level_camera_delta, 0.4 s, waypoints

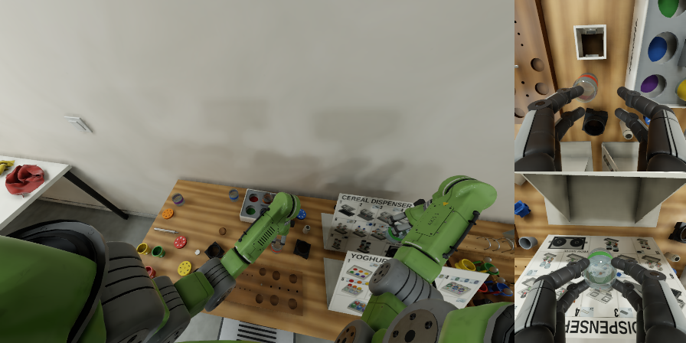R 534 626 239, 0 100 0, -99 0 11, 30, tips 19 -22 146, 18 24 146, -18 23 147, -18 -24 147. L 95 761 278, 0 100 0, 21 0 98, 48, tips 19 32 146, 18 -32 147, -18 -31 147, -18 31 147. Base. Camera 876, 0 77 64, 100 0 0

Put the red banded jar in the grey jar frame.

R499499499500500500485t500510497i501482493m501482493r501519493 L494502467500500500500t500501500i500500500m500500500r500500500 B500500500
